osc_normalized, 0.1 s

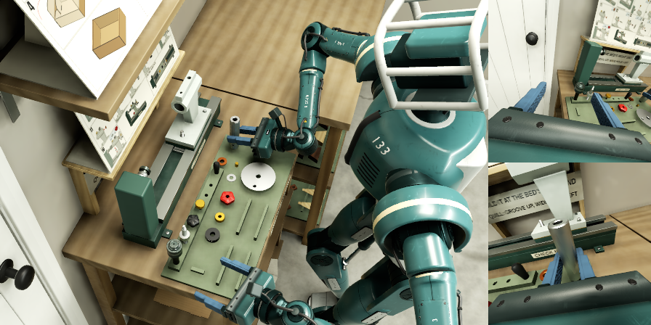R 421 -246 69, 93 -28 -26, -29 -96 0, 26. L 445 257 196, 83 -49 -26, -51 -86 -1, 86. Base. Camera 406 776 1324, -1 -59 -80, -100 -3 4

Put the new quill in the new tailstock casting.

[0.008, 0.003, 0.072, 0.015, -0.007, 0.000, 1.00, 0.000, 0.000, 0.000, 0.000, 0.000, 0.000, -0.56, 0.000, 0.000, 0.000]
